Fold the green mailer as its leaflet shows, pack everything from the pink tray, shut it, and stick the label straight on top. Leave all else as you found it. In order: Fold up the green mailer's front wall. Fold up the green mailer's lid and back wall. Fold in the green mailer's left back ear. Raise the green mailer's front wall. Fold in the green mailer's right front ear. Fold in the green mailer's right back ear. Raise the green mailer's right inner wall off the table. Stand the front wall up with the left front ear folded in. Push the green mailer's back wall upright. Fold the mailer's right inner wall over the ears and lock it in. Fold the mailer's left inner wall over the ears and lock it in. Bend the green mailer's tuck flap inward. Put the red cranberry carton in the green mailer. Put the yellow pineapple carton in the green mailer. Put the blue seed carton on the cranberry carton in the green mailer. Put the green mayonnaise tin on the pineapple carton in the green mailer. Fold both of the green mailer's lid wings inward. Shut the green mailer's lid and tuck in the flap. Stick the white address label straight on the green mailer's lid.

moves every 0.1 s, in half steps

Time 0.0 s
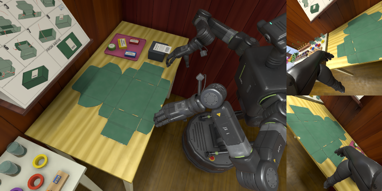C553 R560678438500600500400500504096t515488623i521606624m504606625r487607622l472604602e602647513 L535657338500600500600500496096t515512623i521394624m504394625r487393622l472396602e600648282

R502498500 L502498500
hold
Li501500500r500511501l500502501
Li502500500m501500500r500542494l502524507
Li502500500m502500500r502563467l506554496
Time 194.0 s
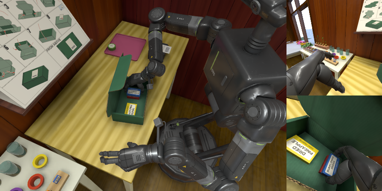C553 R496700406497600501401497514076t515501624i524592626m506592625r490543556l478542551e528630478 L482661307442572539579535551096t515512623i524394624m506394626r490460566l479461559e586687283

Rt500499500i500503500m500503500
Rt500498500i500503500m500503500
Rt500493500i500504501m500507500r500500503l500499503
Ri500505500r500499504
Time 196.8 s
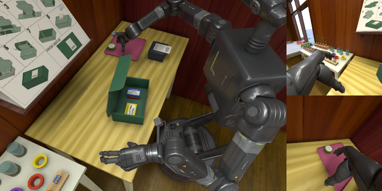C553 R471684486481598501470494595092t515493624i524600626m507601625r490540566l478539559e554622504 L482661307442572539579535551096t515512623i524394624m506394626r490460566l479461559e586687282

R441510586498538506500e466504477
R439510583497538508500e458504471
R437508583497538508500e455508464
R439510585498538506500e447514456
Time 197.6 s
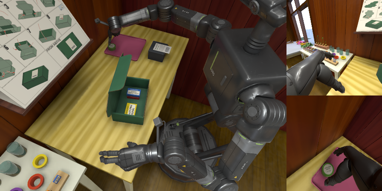C553 R453688511476597505508497600092t515493624i524600626m507601625r490540566l478539559e540625493 L481661307443572539579535551096t515512623i524394624m506394626r490460566l479461559e586687282

hold
R502496496500500500500
R500502498t500504500i500498500m500497500
R500524500500502500500t500506500i500496500m500495500
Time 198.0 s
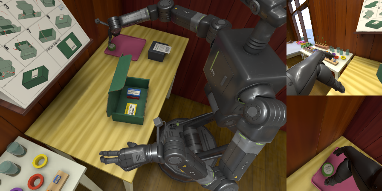C553 R453688511476597505508496600088t515496624i524598626m507599625r490540566l478539559e540625493 L482661307443572539579535551096t515512623i524394624m506394626r490460566l479461559e586687282

R500550502500504500500t500506500m500495500
R502562504500504500500t500505500i500497499m500495500
R500562504500504500500t500506500i500497500m500495500
R502550502t500506500i500496500m500495500
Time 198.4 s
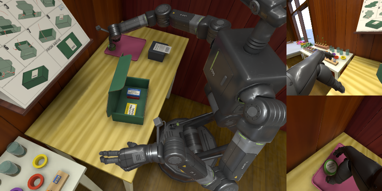C553 R453701512477597506511497599075t515503624i524594626m506592625r490540566l478539559e537631490 L482661307443572539579535551096t515512623i524394624m506394626r490460566l479461559e586687282

R502536498t500505500i500495500m500495500
R502516498t500505500m500495500
Rt500505500i500496500m500495500
Rt500505500i500495500m500495500
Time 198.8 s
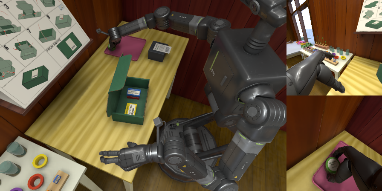C553 R453705512476597506511496599062t515509624i523588625m506586625r490540566l478539559e537634488 L482661307443572539579535551096t515512623i524394624m506394626r490460566l479461559e586687282

Rt500504500i500495500m500495500
Rt500504500i500495500m500495500
Rt500504500i500495500m500495500
Rt500504500i500495500m500495500
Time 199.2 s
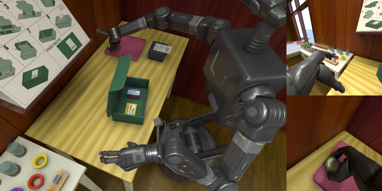C553 R453705512476597506511496599053t515513624i523582625m506581626r490540566l478539559e537634488 L482661307443572539579535551096t515512623i524394624m506394626r490460566l479461559e586687282

Rt500499500i500495500m500500499
Ri500495500m500501500
Rt500504500i500499500m500498500
Rt501510500i500499500m500495500r500500498l501500499
Rt501515499i500497500m500493499r500500497l501500497
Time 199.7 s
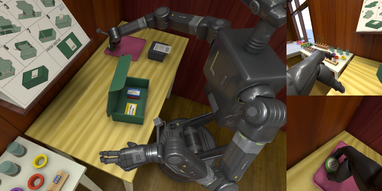C553 R453705512476597506511496599053t515512624i524579626m506580625r490540566l478539559e537634488 L482661307443572539579535551096t515512623i524394624m506394626r490460566l479461559e586687282

Rt501512499i499495500r500500497
R502498500t501512498i499493499m500492498r500500497l501500497
R502478500r500500497
R504440498r500500497l500500498e509466517
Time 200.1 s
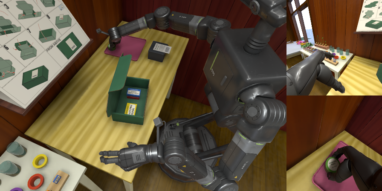C553 R453704512477597506511496599051t515513624i523579625m506579625r490540561l479540555e537633489 L481661307443572539579535551096t515512623i524394624m506394626r490460566l479461559e586687282

R513418483500496500500
R534426456500490500500i500495500m500494499r500501497l500500498
R550450432500484500500
R559466418500478500500t500513499l500501498
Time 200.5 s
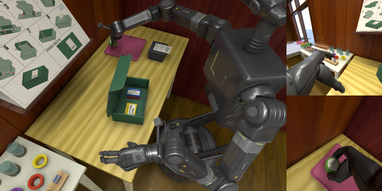C553 R458690504476597505505496600051t515513624i524579626m506580625r490540558l479540553e543626496 L482661307442572539579535551096t515512623i524394624m506394626r490460566l479461559e586687282

R563478411500476500500
R565480409500476500500r499501499e538486529
R565480409500476500500e525486518
R566482407500476498500r500501499l500501499
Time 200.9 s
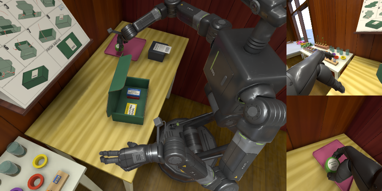C553 R471686486475597501488496599051t515513624i524579626m506580625r490541557l478541552e551623503 L482661307442572539579535551096t515512623i524394624m506394626r490460566l479461559e586687282

R566482407498476498500
R566484407498476498500
R566482407500476500500r500502499
R566482407500476500500e492494495
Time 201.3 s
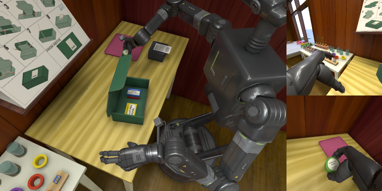C553 R485682467475597497471496596051t515513624i524579626m506580625r490542556l478541551e553623504 L482661307442572539579535551096t515512623i524394624m506394626r490460566l479461559e586687283

R566482407500476498500
R564482407498476498500
R558484404498476498500
R546486399500476500500
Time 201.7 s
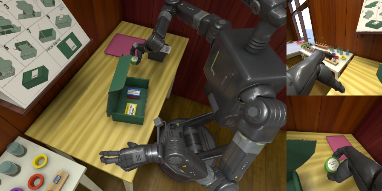C553 R498679448476597492456496590051t515513624i524579626m506580625r490543556l478542551e549622501 L482661307442572539579535551096t515512623i524394624m506394626r490460566l479461559e586687282

R526490394500474500500e436500449
R507494390500474498500e427498432
R489496389500476498500e426500422
R483498388500476500500e432506418
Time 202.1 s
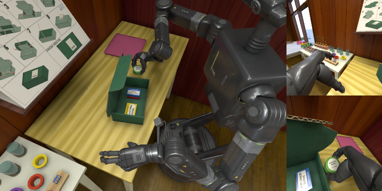C553 R501678426478597489440496580051t515513624i524579626m506580625r490543556l478542551e534623488 L482661307442572539578535551096t515512623i524394624m506394626r490460566l479461559e586687283

R481500388498476500500e440504419
R481498390498476500500e447500414
R480498392500476500500
R480498392500476500500
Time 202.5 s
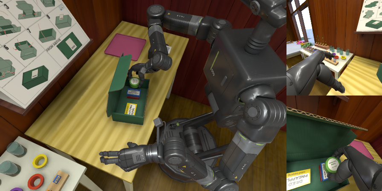C553 R497678403481597486428496569051t515513624i524579626m506580625r490543556l478542551e523623470 L482661307443572539579535551096t515512623i524394624m506394626r490460566l479461559e586687282

R480500392498476500500
R482506396498478502500e474502420
R485524417498482502500t502513499i499494499
R490552447500488500500
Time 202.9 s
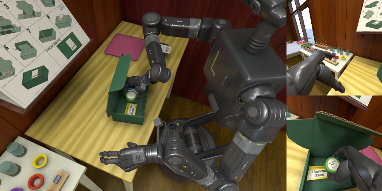C553 R493680381483597482418496557051t515513624i524579626m506580625r490543556l478542551e517625453 L482661306442572539578535551096t515512623i524394624m506394626r490460566l479461559e586687283

R496574480500494500500
R498578496e503540490
R500568504
R500550504
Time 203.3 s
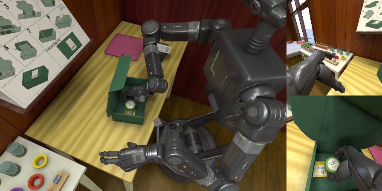C553 R492695378484597482416496555051t516513625i524579625m506580625r490543556l478542551e518633450 L482661307443572539579535551096t515512623i524394624m506394626r490460566l479461559e586687283

R502530502
R502512502
hold
hold
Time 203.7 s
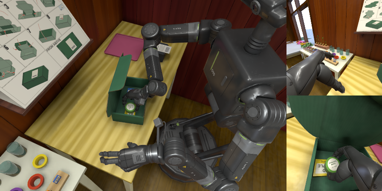C553 R492700378484597482416496555051t516513625i524579625m506580625r490543556l478542551e518636450 L482661306442572539579535551096t515512623i524394624m506394626r490460566l479461559e586687282

Rt500513498
Rt500506500i500497500m500497500
Rt501500500i500499500m500499500
Rt500499500i500501500m500501500
Rt500499500i500502500m500502500
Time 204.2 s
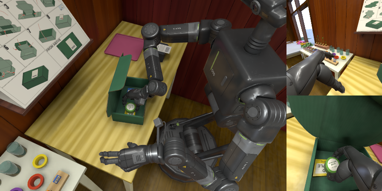C553 R492700378484597482416496555053t516512625i524580626m506580626r490543556l478542551e518636450 L482661306443572539579535551096t515512623i524394624m506394626r490460566l479461559e586687282

Rt500499500i500503500m500503500
Rt500498500i500503500m500503500
Rt500493500i500507500m500507500r500498504l500500502
Rl500499503
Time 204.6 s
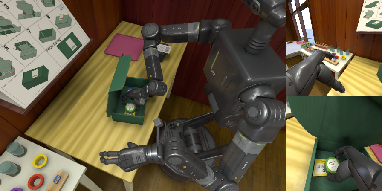C553 R492700379484597482416496555061t516509625i524585626m506585626r490543557l478541551e518636450 L482661306443572539579535551096t515512623i524394624m506394626r490460566l479461559e586687282

Rt499496500r500498507l501498506
Rr500500504
R502484500r500500503l500500503
R504462500r500500502l500500502
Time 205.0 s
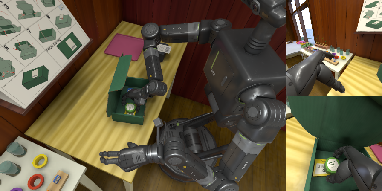C553 R492699378484597482416496555069t515504625i524588626m506589626r490541563l479540557e518635450 L482661306443572539579535551096t515512623i524394624m506394626r490460566l479461559e586687282

R504432502e494462506
R506408504r500500502e493446509
R510410523498496500500l500500501e501448534
R515436559496490502500r500499501e518462578
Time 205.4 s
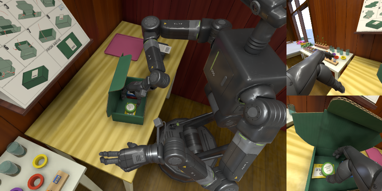C553 R493683380484597481416496554069t515504625i524588626m506589626r490541565l478539559e517626453 L482661306442572539579535551096t515512623i524394624m506394626r490460566l479461559e586687282

R519466594494486504500e537476617
R519484610492484505500e557488639
R521494614492482503500e577492644
R521496612492482503500e595492640
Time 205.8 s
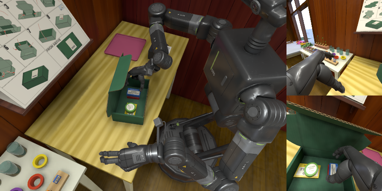C553 R496678400484595474410497544069t515504625i524588626m506589626r490540566l478540559e528623479 L482661307443572539579535551096t515512623i524394624m506394626r490460566l479461559e586687283

R521496610492484505500e614494633
R521498612492484505500e635496625
R521498612492482503500e650492608
R521496612492482503500
